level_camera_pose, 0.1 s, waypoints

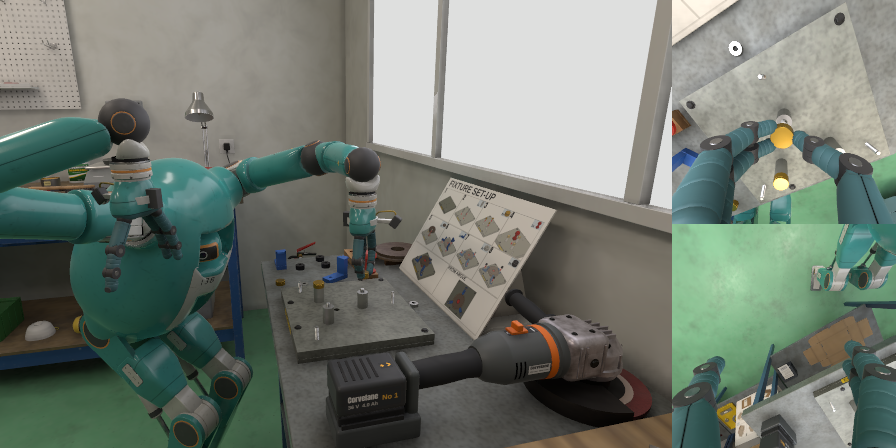R -326 248 667, 0 100 0, 26 0 97, 126, tips 0 -75 146, 12 74 147, -12 74 147. L 55 344 872, 1 100 0, -30 0 -95, 15, tips 0 17 144, 12 -16 146, -12 -16 146. Base. Camera 455, 0 26 97, 100 1 0
R419562417500600500526500597126t500500500i500500500m500500500 L514586468501600500470500405015t500500500i500500500m500500500 B500500500

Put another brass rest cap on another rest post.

L514586468500600500471500404001t500478490i500518493m500518493
